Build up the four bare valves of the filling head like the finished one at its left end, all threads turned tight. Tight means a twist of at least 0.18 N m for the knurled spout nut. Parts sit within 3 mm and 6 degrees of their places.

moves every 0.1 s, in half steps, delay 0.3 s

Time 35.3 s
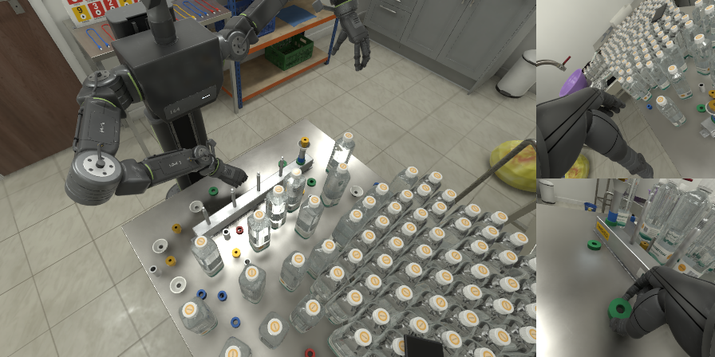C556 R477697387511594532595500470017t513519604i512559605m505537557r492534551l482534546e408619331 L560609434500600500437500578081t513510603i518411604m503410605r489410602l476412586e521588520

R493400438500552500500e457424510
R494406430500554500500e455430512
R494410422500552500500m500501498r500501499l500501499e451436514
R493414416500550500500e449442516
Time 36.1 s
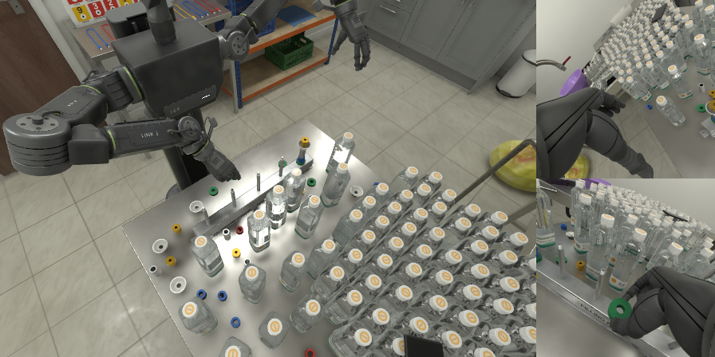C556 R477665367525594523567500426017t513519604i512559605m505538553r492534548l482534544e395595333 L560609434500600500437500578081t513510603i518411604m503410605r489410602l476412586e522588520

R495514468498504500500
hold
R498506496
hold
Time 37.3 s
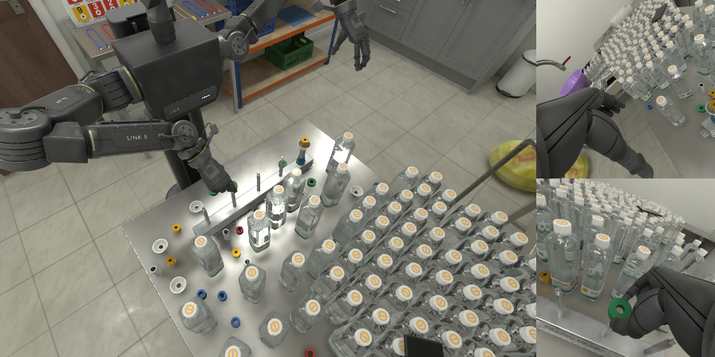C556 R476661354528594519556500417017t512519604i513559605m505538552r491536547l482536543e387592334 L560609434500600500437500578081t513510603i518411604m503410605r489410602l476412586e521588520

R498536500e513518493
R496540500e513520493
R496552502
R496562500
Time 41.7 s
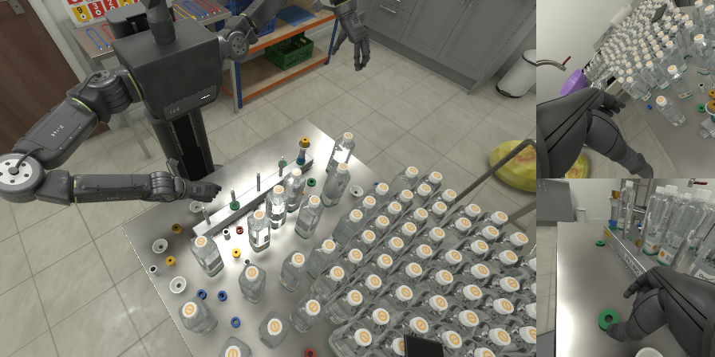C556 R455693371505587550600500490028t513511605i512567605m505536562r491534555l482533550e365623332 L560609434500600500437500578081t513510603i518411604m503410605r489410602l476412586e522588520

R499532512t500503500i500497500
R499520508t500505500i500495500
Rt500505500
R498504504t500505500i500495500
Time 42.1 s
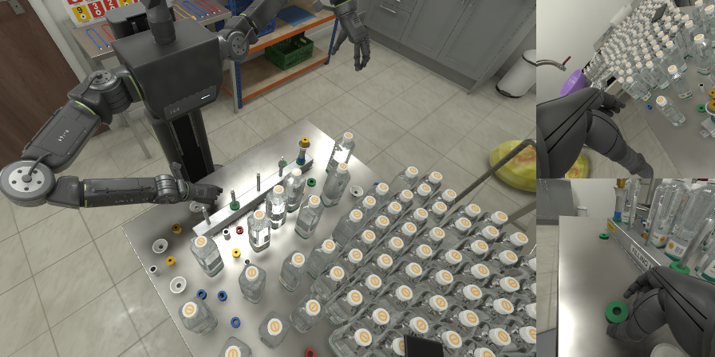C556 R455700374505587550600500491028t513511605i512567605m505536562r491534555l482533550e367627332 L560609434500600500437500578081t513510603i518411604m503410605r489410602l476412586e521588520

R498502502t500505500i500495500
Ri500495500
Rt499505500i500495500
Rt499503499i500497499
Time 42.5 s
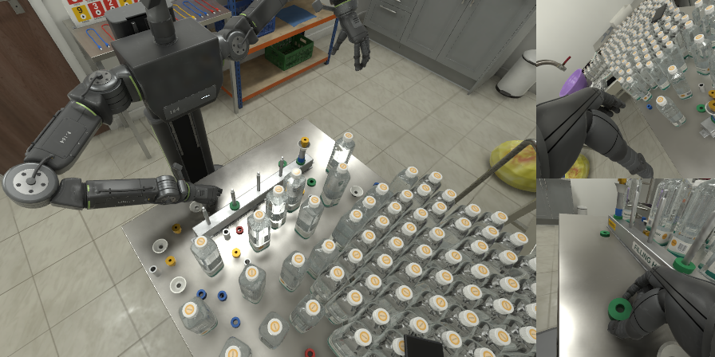C556 R455702375505587550600500490021t513515605i512562605m505536562r491534555l482533550e368629332 L560609434500600500437500578081t513510603i518411604m503410605r489410602l476412586e522588520

Rt500509498i501491498m500500498r500500499l500500499
R498484500500502500500t500515496i502486496m500500497r500500497l500500498
R498450500t500517496i502486496
R500408494500508500500t501514497i502487497m500500497l501500498e470456506
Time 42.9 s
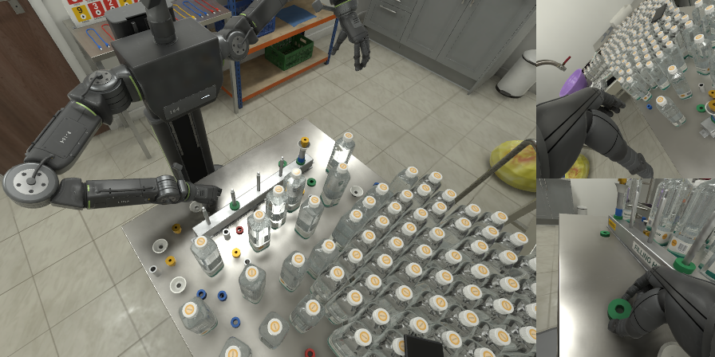C556 R455702375505587550600500490019t513516605i512560606m505536562r491534555l482533550e368629332 L560609434500600500437500578081t513510603i518411604m503410605r489410602l476412586e522588520

R499374484500514500500t501508499i501492499m500500497r500500498l501501498e455442512
R499358464500522500500t501510498i501490498r500500498e444438521 Le500498500
R499356442502526500500t501511498i501488498m500500497r500500498l500500498
R501366418502528500500t501513497i501487496r500500498l500500498
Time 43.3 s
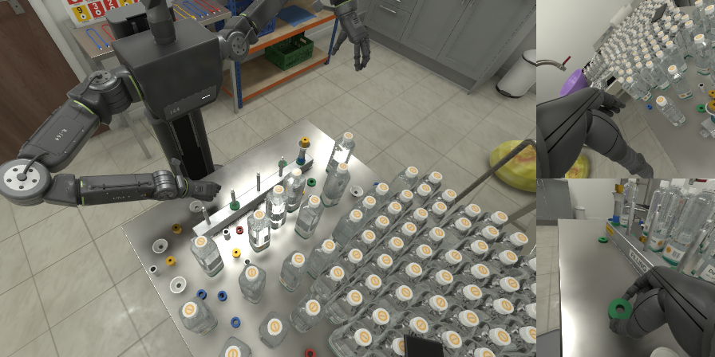C556 R455694374506587549599500488017t513518604i513559605m505536559r491534552l482533548e366627332 L560609434500600500437500578081t513510603i518411604m503410605r489410602l476412586e522588520

R503382395502528500500t501515497i502486496m500500497r500500498
R504400379500528498500i503485496r500501498l500500498
R505416369500528498500m500501498r500501498l500501498
R504444379500524500500t502515496
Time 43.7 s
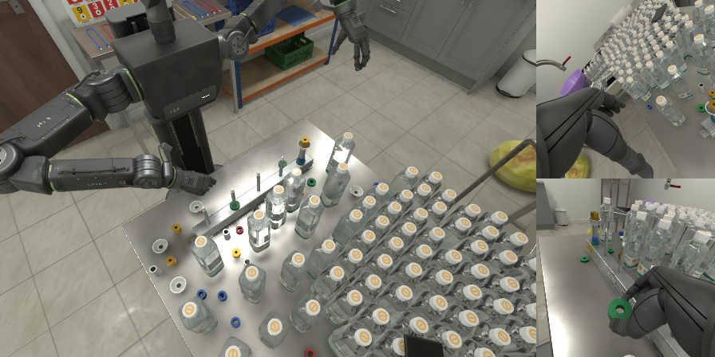C556 R455674366512587548597500476017t513518604i512559605m505536556r491534550l482534546e356617336 L560609434500600500437500578081t513510603i518411604m503410605r489410602l476412586e522588520

R504484403500518500500r500501499
R503512438
R499518468
hold
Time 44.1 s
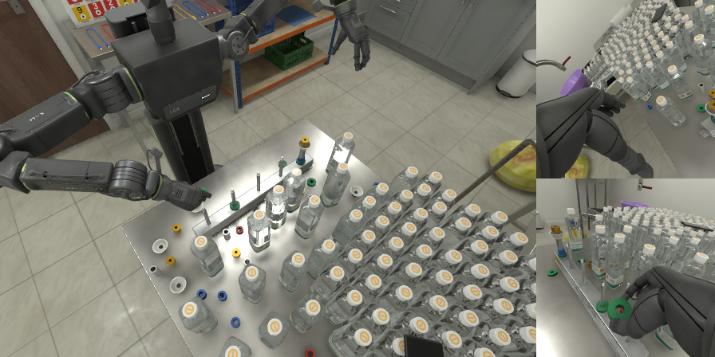C556 R457658344520586546592500460017t513518604i514559605m505537553r492535548l482535543e352615338 L560609434500600500437500578081t513510603i518411604m503410605r489410602l476412586e522588520

R498502498t501510498i500490497r500501499
Rt501506499i499493498r500501500
Rm500500501
Ri501493499r500500501l500500501
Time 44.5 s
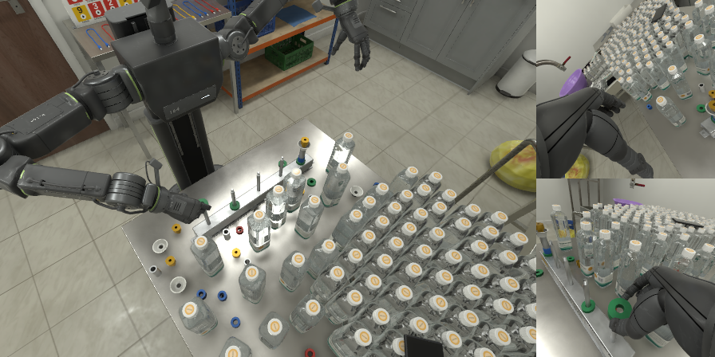C556 R457661338521586546590500457017t513518604i514559605m505537553r492535547l482535543e353615338 L560609434500600500437500578081t513510603i518411604m503410605r489410602l476412586e521588520

Rt501507499
hold
R500500502
hold
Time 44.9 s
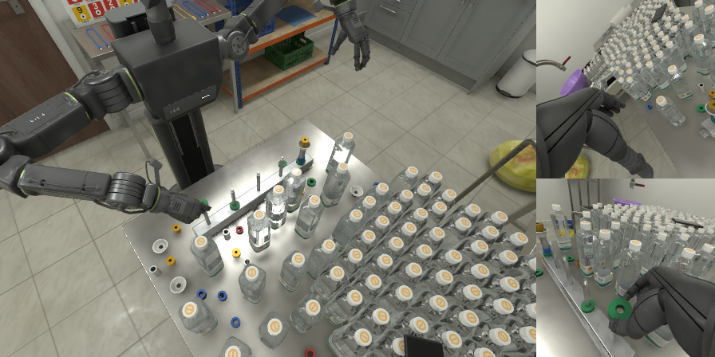C556 R457661338521587545590500457018t514518604i512559605m505537554r492536548l482535543e353615338 L560609434500600500437500578081t513510603i518411604m503410605r489410602l476412586e521588520

hold
hold
R496508502
R496518502
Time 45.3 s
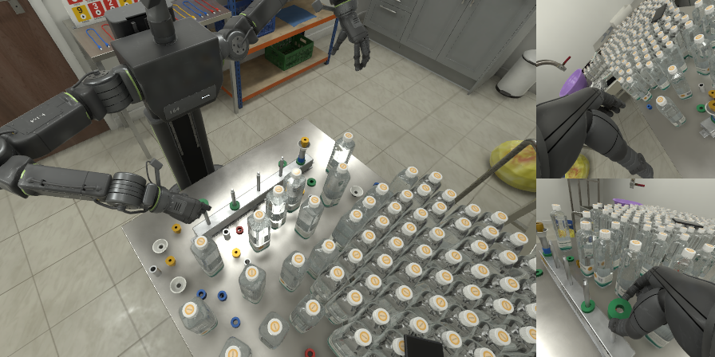C556 R457661338521587545590500457018t514518604i513559605m505537554r492536548l482535544e353615338 L560609434500600500437500578081t513510603i518411604m503410605r489410602l476412586e521588520

R496528502
R498532502e502502498
R498536500e504500498
R498540500
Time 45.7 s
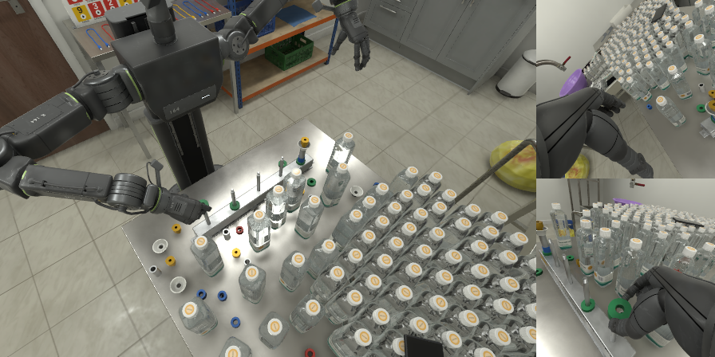C556 R457663338521586545590500457018t514518604i513559605m505537554r492536548l482535544e353616338 L560609434500600500437500578081t513510603i518411604m503410605r489410602l476412586e521588520

R498550500
R498562500
R498570502
R498574502
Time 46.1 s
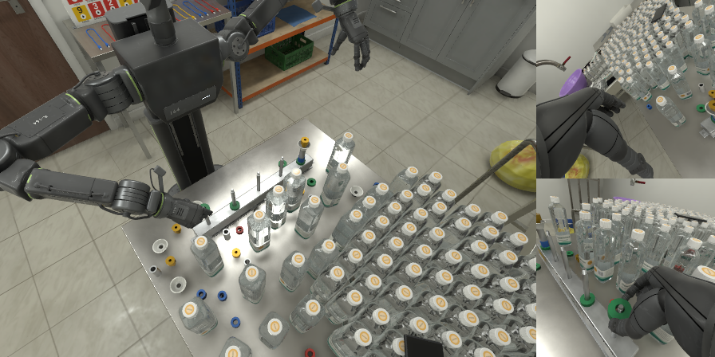C556 R457669338521586546590500457018t514518604i513559605m505537554r492536548l482535544e354616337 L560609434500600500437500578081t513510603i518411604m503410605r489410602l476412586e521588520

R498574502
R498572502
R498558500m500500501
R498540502t500507499
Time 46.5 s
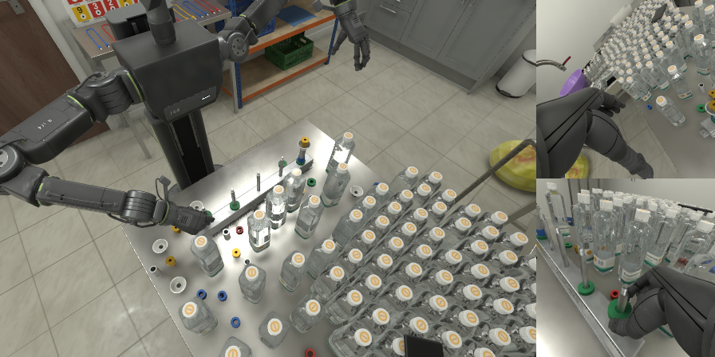C556 R457680338521586546590500457018t514518604i513559605m505537554r492536548l482535544e356619336 L560609434500600500437500578081t513510603i518411604m503410605r489410602l476412586e521588519

hold
R498508502
hold
hold
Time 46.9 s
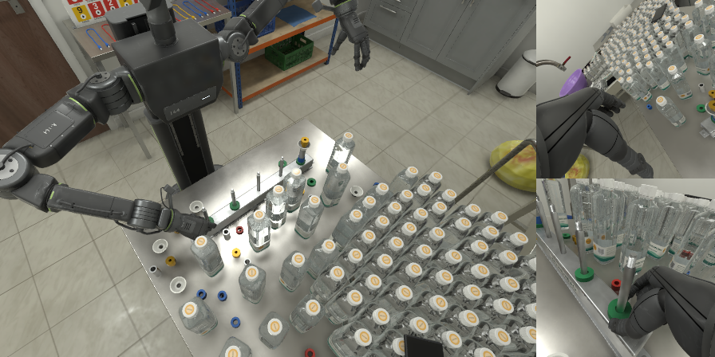C556 R457689338521586546590500457018t514518604i513559605m505537555r492536548l482535544e358622335 L560609434500600500437500578081t513510603i518411604m503410605r489410602l476412586e521588519

Rt501508499i501492498
Li499500500m500506500r500501500
Rm500500499 Li498500500m500528495r500517501l501507503
Li496500500m501547477r501544490l503531505
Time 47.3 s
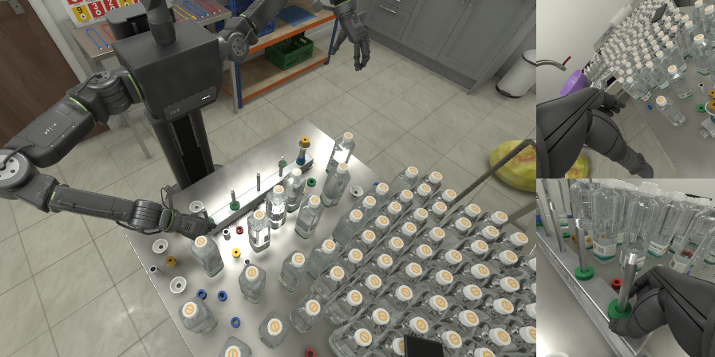C556 R457690338521587545590500457018t513518604i513559605m505537555r492536548l482535544e358623335 L560609434500600500437500578081t513510603i518411604m503410605r489410602l476412586e521588519

Li496500500m502543464r502553464l506551489
Lm503524466r502537456l505546464
Lr501514467l504523460
Lm500502493l501504475
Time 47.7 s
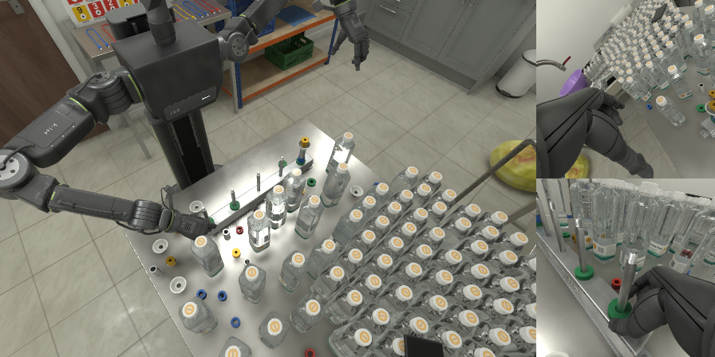C556 R457690338521587545590500457018t514518605i513559605m505537554r492536548l482535544e358623335 L560609434500600500437500578068t513510603i515411604m503449593r490442599l478432591e521588519

Lm500501495l500500494
Rt500506499i500494499 L500502498t500498501i500503501r500499496l500500498
Rt500502500i500498500 L502520482500498500500t500492501i500509501
R500502500t500499500i500501500 L509542459500496500500t500489501i500512501
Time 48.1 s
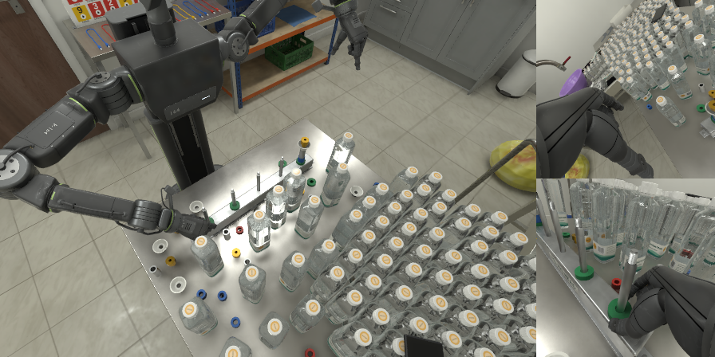C556 R457690338521587545590500457018t514518605i513559605m505537554r492536548l482535544e358623335 L560609434500600500437500578061t513511603i513412604m505463565r491467559l482467552e521588519

Rt500499500i500501500 L514568433500490500500t500488501i500510500
R500498500t500498500i500502500 L519586412500488500500
R498472500t500498500i500503500 L522596402500484498500i500506499
R500440502t500495500i500507500m500500501r500499501l500500501e486476505 L522602398498482498500t500497498i500508499
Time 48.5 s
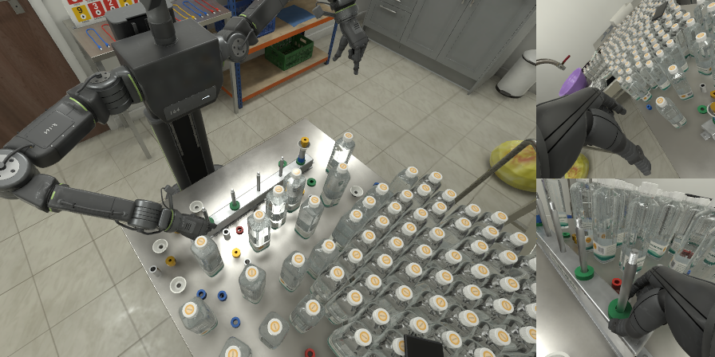C556 R457690338521587545590500457019t514517605i513560605m505537554r492536548l482535544e358623335 L561613430500600500436500577047t513503604i513424607m505464562r491466555l482467550e522587518

R504402506496500500500m500499504r500499504l500499503e487464507 L520600398498482498500t500493499i500504500
R513376511494498502500t499497500m500500505e492456505 L518598404496484498500t500498500
R526366522492496503500m500500505l501499504e508454499 L515586416t500491500i500511499m500500499r500500499l501500499
R543366533492494505500m500500504r500500502l501499503e527448492 L512570433498492500500t500499500i500502500m500500501r501500500l501500500
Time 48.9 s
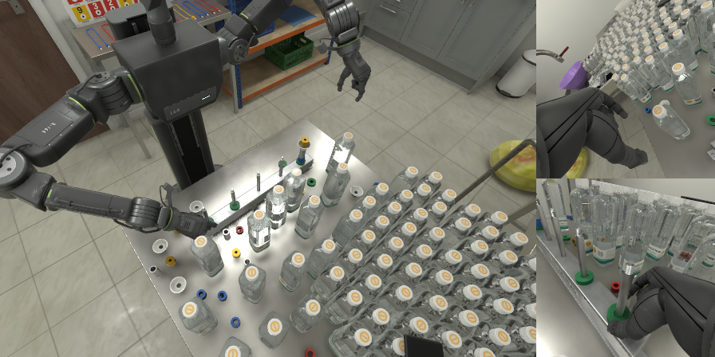C556 R457685338521587545590500457025t514513605i513565605m505537554r492535549l481535544e357622335 L565628414500600501429499570035t513495605i513432605m505464562r491466555l482467550e526580505

R562374545490494505500m500500503e553442484 L508544457498496500500t500496500
R575384554490494505500m500500502r500500502e575438480 Lm500500501r500500501
R585400561492496503500l500500501e587436481 Li500499500
R588416563494496500500e597436486
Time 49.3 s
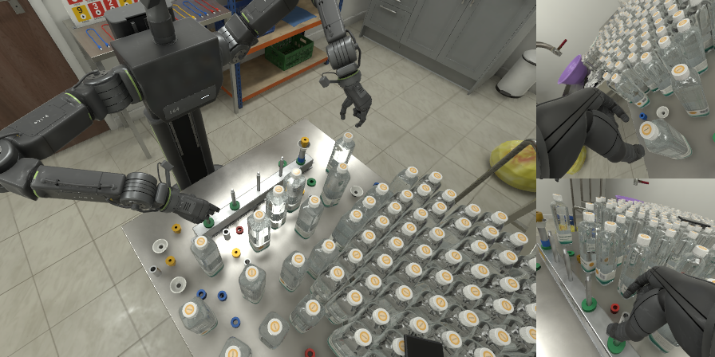C556 R462664341519589542591500459028t513511605i513567605m505537561r492535553l482533549e357614336 L568642401500600501425499566026t513489605i513437605m505464562r492466555l482467550e531574487

R581434557496498500500r500499501
R566450547
R541468531 L498498500
Rr500500501
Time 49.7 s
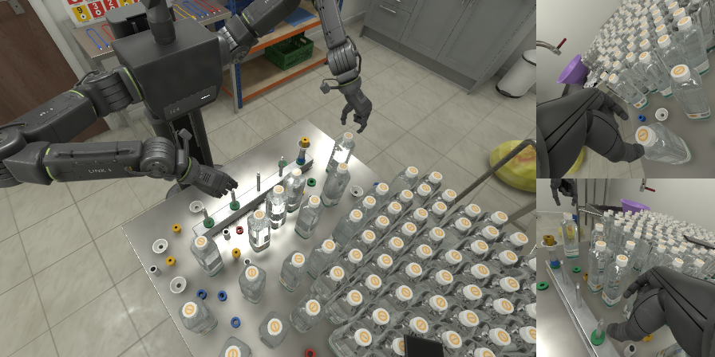C556 R474650349516591539592500461028t513511605i513567605m505537562r492535554l482533550e370604333 L568644399500600500424500565027t513488605i513434605m505464563r492466556l482467550e532574484

hold
hold
hold
hold
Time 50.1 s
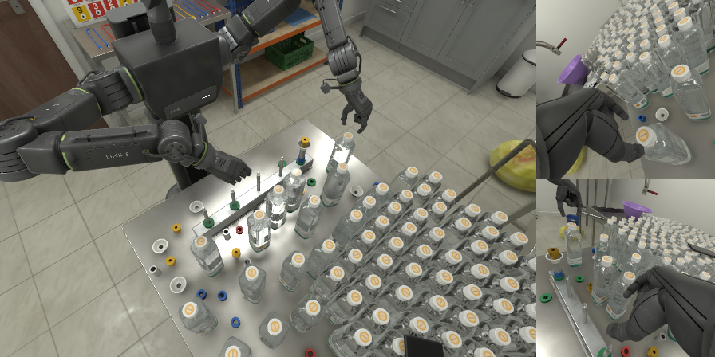C556 R483643354515591538592500461028t513511605i513567605m505537562r492534555l482533550e380598332 L568644399500600500424500565026t513488605i513434605m505464563r492466556l482467550e532574484

hold
hold
L496498502
hold
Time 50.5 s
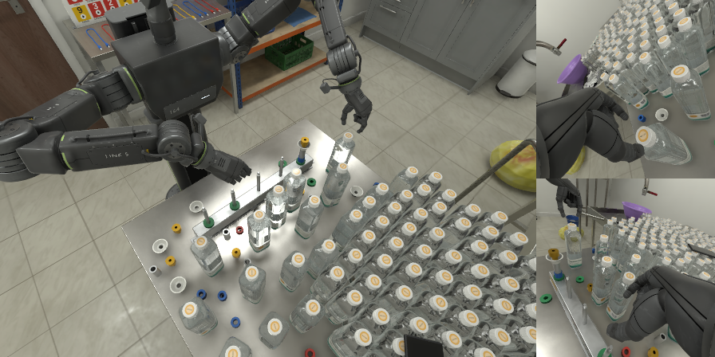C556 R483643355516591538592500461028t513511605i513567605m505537562r492534556l482533550e380598332 L568643399500600500424500565026t513488605i513434605m505464563r492466556l482467550e532574484

hold
L498498502
hold
hold
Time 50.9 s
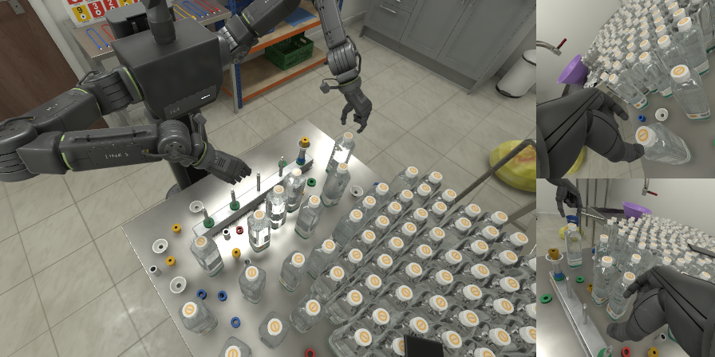C556 R482643355516591538592500461028t513511605i513567605m505537562r492534556l482533550e380598332 L568643399500600500424500565026t513488605i513434605m505464563r492466556l482467550e531574484

L498516502
L498534500
L498550500
L500550498
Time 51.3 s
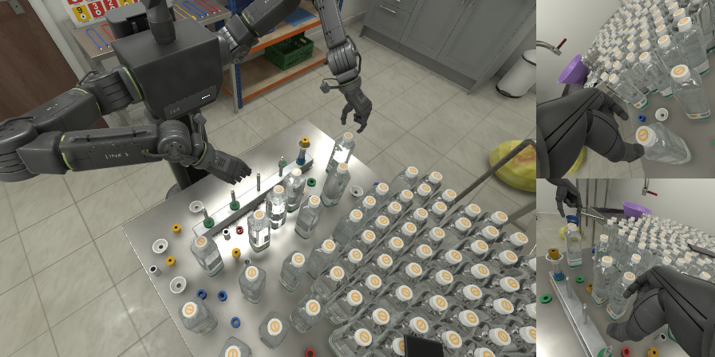C556 R482643355516591538592500461028t513511605i513567605m505537562r492534556l482533550e380598332 L568643399500600500424500565026t513488605i513434605m505464563r492466556l482467550e531574484

L500542500
L498532500t500497500i500503500
L498522500t500495500i500505500
hold
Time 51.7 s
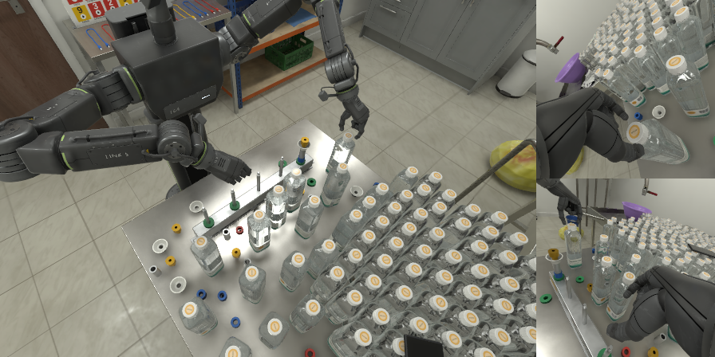C556 R483643354516591538592500461028t513511605i513567605m505537562r492534556l482533550e380598332 L568651399500600500424500565026t513488605i513434605m505464563r492466556l482467550e533576482

L498504500t500495500i500505500
Lt500495500i500505500
Li500505500
Lt499500500i500503500
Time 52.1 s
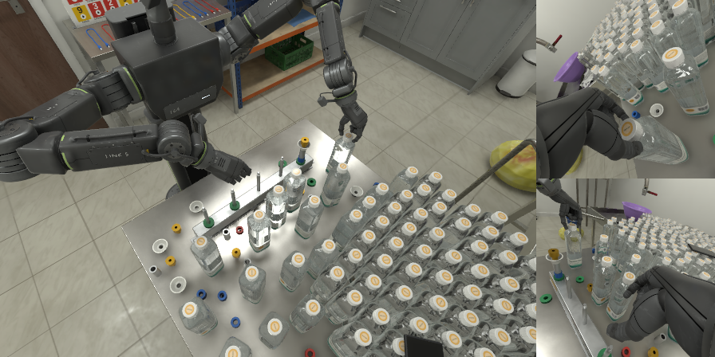C556 R482643355516591538592500461028t513511605i513567605m505537562r492534556l482533550e380598332 L569655399500600500424500565020t513483605i513439605m505464563r492466556l482467550e534577481

Lt500488497i501511497m500500498r500500499l500500499
Lt502476492i503523492m500500497r500500497l500500498
L498496502t504467487i505531486
L498490502m500500497l501500498
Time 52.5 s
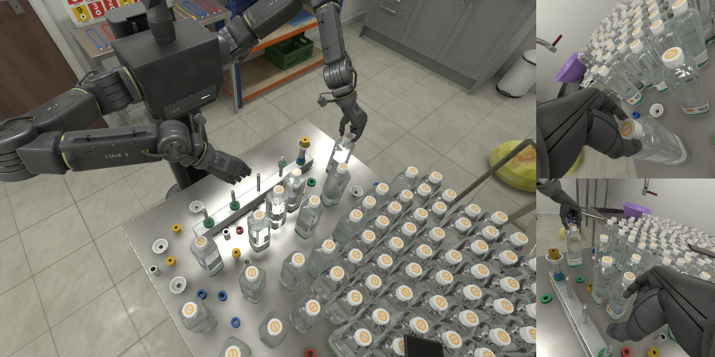C556 R482643355516591538592500461028t513511605i513567605m505537562r492534556l482533550e380598332 L568655399500600500424500565017t513482605i513441606m505464563r492466556l482467550e534577480

L502486502t504468487i506531486m500500497r500500498l501500498
L508484503r500500498
L520484504m500500497r500500498l500500498
L535488505
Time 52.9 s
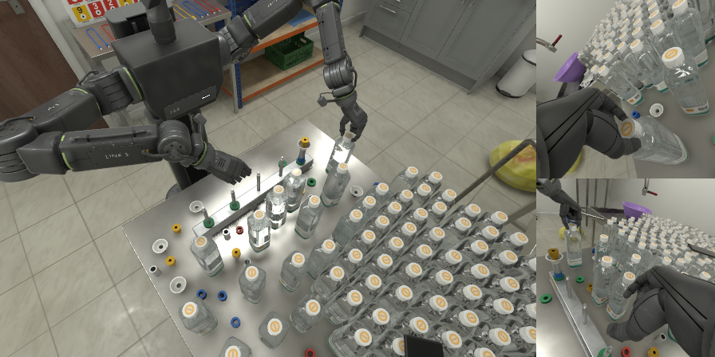C556 R483643355516591538592500461028t513511605i513567605m505537562r492534556l482533550e380598332 L569655399500600500424500565014t513479604i513443605m506463559r492466553l483467548e534577481

L549488506m500500497r500500498l500500498
L557492507
L561492507
L559494507t502468487m500499498r500499498l500499499
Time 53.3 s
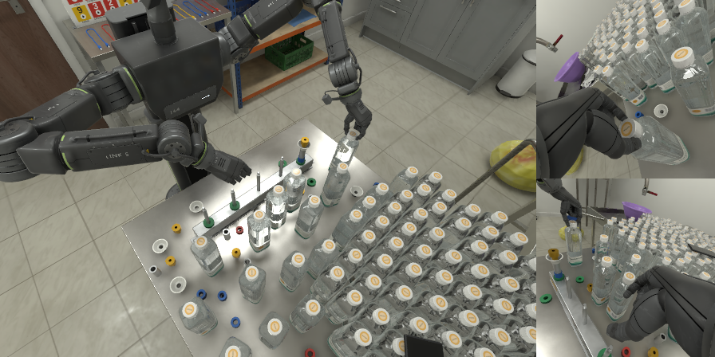C556 R483643355516591538592500461028t513511605i513567605m505537562r492534556l482533550e380598332 L573653400500600500424500565014t513479605i512443605m506463556r492466551l482467546e534578481

L551494508
L539494507
L524496504
L510498503r499499499l500499499
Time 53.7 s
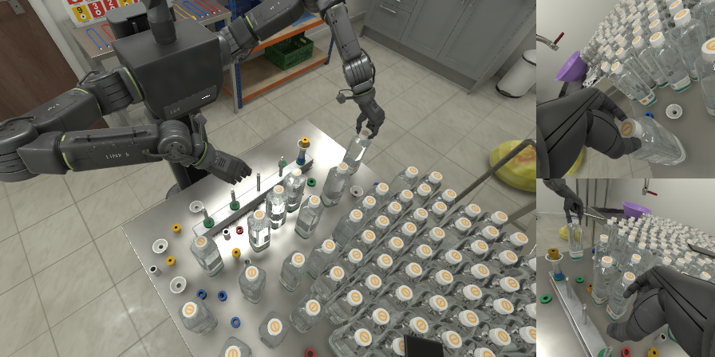C556 R483643355516591538592500461028t513511605i513567605m505537562r492534556l482533550e380598332 L583653400500600500424499565014t513479605i512443605m506463553r492466549l482467544e537581481

L502502502
L498504500
L496506500
L496506500
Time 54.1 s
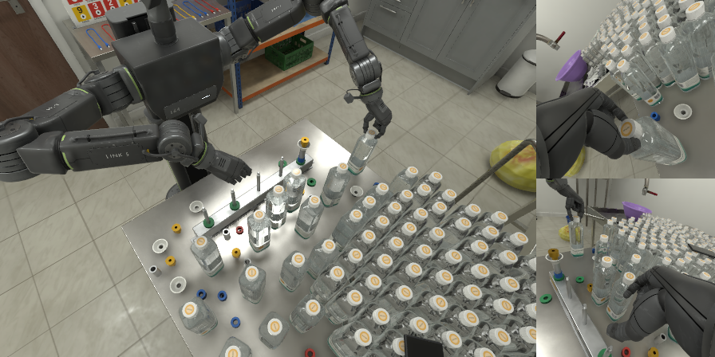C556 R483643355516591538592500461028t513511605i513567605m505537562r492534556l482533550e380598332 L587653401500600500424500565014t513479605i512443605m506462553r492465548l482466544e538583480

hold
L496500502
hold
hold
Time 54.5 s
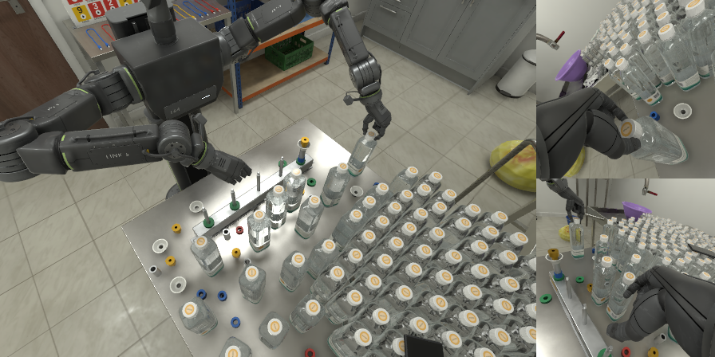C556 R483643355516591538592500461028t513511605i513567605m505537562r492534556l482533550e380598332 L587655401500600500424500565014t513479605i512443605m506462553r491465547l482465543e538584480

hold
L498496500
hold
hold
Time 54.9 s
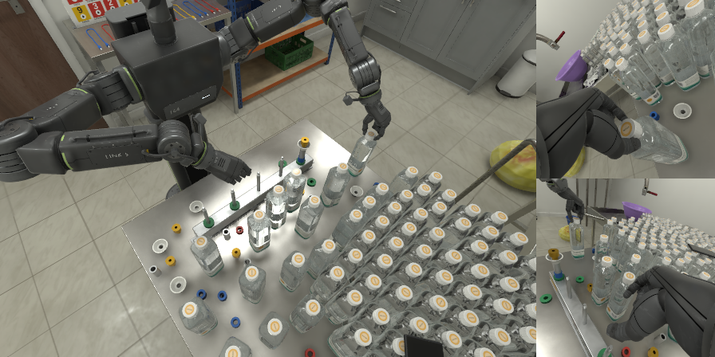C556 R482643355516591538592500461028t513511605i513567605m505537562r492534556l482533550e380598332 L587655401500600500424500565014t513479605i512443605m506462553r491465547l482465543e538584480

hold
L496498502t501480494i503520494
Lt500496499i500504499
Lt500501500i500499500
